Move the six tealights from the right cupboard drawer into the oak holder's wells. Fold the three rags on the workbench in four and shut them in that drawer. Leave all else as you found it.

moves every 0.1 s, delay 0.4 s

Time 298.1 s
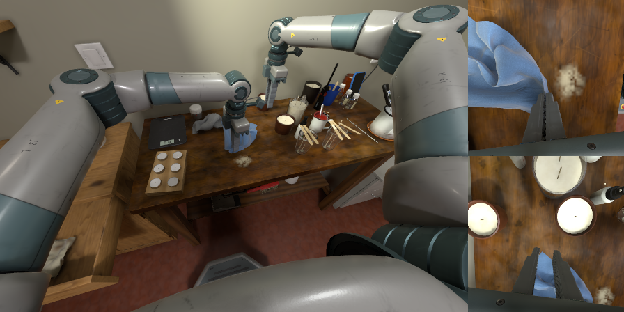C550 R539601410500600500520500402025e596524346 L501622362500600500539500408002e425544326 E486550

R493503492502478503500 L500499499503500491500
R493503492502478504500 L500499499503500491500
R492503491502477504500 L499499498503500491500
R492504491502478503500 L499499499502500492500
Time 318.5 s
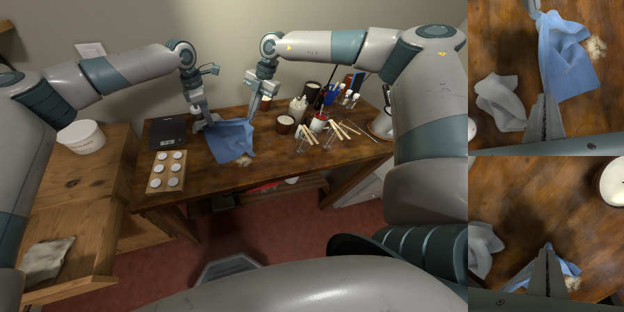C550 R518605392481598495575511434002e600531346 L476605381521598505525500403002e400542319 E486550

hold
hold
R499501499501494501500 L493502499
R497502499502487502500 L489506500
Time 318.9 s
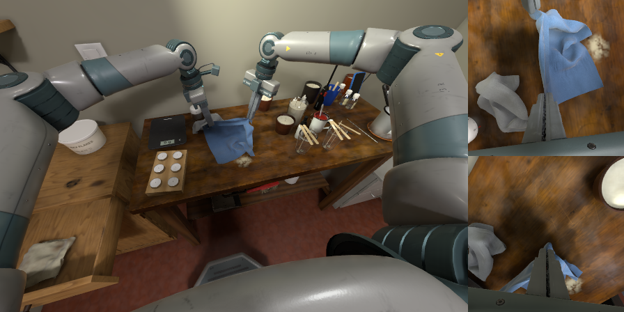C550 R518605393481598495575512434002e600531347 L476605382521598505525500403002e400542319 E486550

R496504500503481502500 L486509501
R496505501504480502500 L484510501
R496505501505479502500 L482508500
R497505500505479502500 L479506499
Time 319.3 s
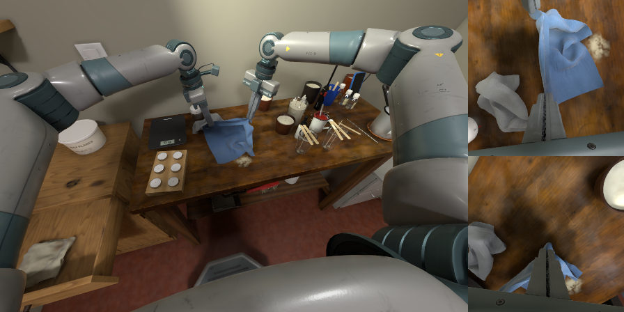C550 R517606393480598495577512437002e600531347 L476606382521598505525500403002e400543319 E486550

R496504500505479502500 L478505499
R496505500504480502500 L476505499e488501494
R495505501503486500500 L474505499
R494505501 L473505498
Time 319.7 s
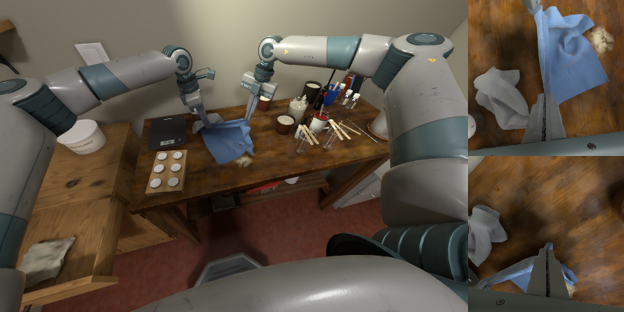C550 R515607393477597495588518457002e600534347 L472609383522597506524500403002e398545318 E486550

R492505500 L477504498
R491505500
R491505500 L486501499
R491504500500499498500
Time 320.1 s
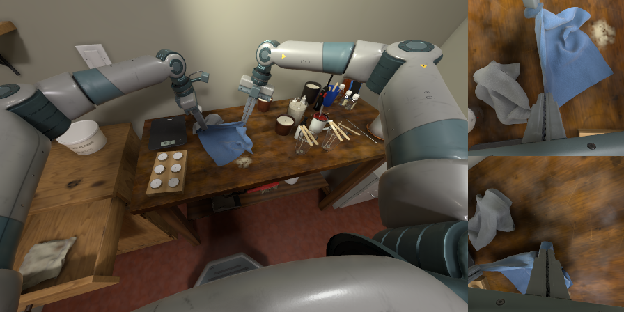C550 R511610393474596494594524476002e598538348 L468612383523597506524500403002e394547316 E486550

R494503499
hold
hold
R501499499
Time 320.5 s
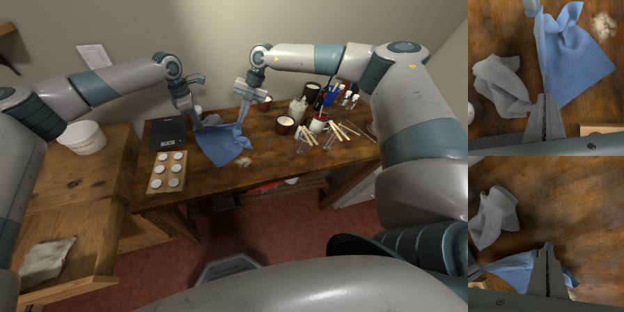C550 R506612393475597494595523477002e595538350 L464613383522597506524500403002e392548315 E486550

hold
hold
hold
hold
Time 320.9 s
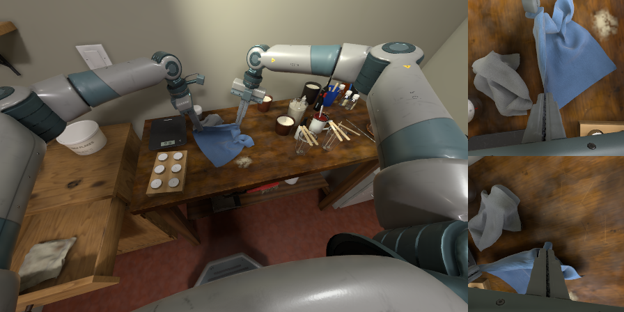C550 R505613393475597494595523478002e593539351 L463613383521598505525500403002e392547315 E486550

hold
R505485492 L501485492
R509471486 L505471485
R512459480 L508459479
R514457477 L509456476
R514456476 L510456476
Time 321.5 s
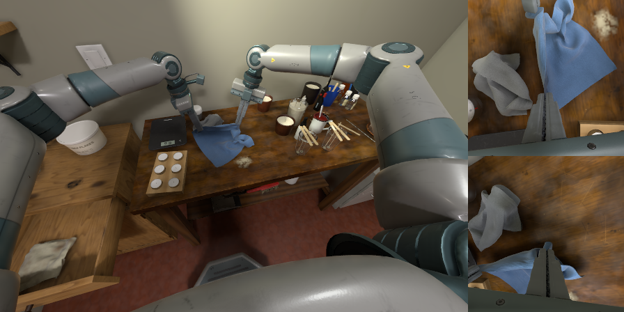C550 R505613393475597493595523478002e592539351 L463613383521598505525500403002e392547315 E486550

R515457475 L511458475e502474498
R518458471e519478487 L514458472e501474496
R520458467 L516458467e501473496
R522458462 L519458462e502473496
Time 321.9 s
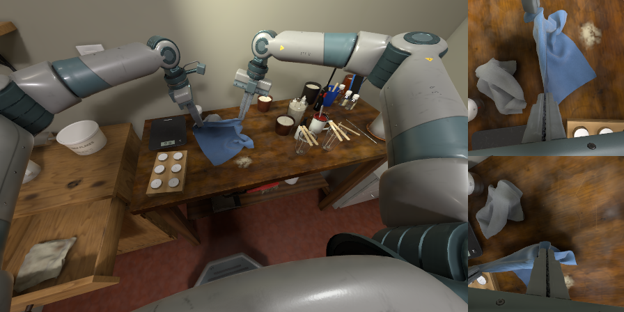C550 R508601387475597494595523478002e597534348 L467601376521598506525501403002e390542314 E486550

R524458460 L520458459
R524461460 L520461459
R523464460 L519464460
R521471462 L517471462
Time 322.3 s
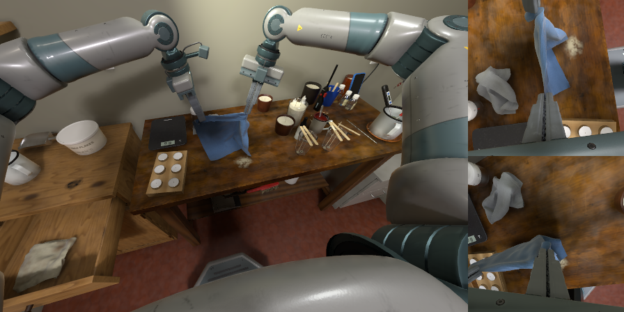C550 R514587378475597494595523478002e605527343 L472587367521598506525501403002e390533313 E486550

R520478464 L516478464
R518485465e519494484 L514485464e504486497
R517489466 L513489465e503487497
R517490466 L513490466e504488498
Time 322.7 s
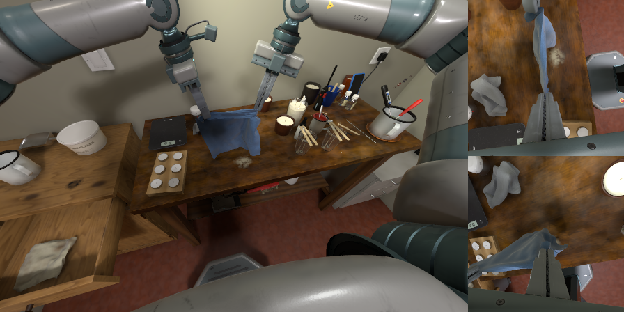C550 R521575366475597494595523478002e614521337 L479575355521598506525501403002e391524312 E486550

R516491468 L512492468e505490499
R512494477 L507494477
hold
hold
